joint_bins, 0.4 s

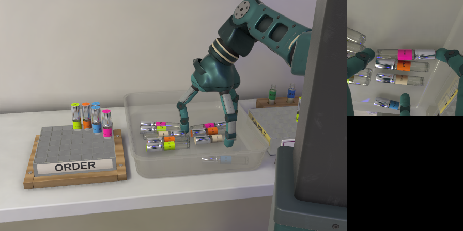R joints -33 3 92 34 -80 119, 325 234 24, -7 -5 -100, 7 -100 4, 109, tips 0 -63 153, 54 31 153, -55 31 153. Torso joints 812. Base. Camera -459 135 427, 88 21 -43, 24 -97 1

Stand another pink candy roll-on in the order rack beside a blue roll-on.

128 128 127 128 129 128 178 128 132 128 125 127 128 131 127 128 128 128 128 128
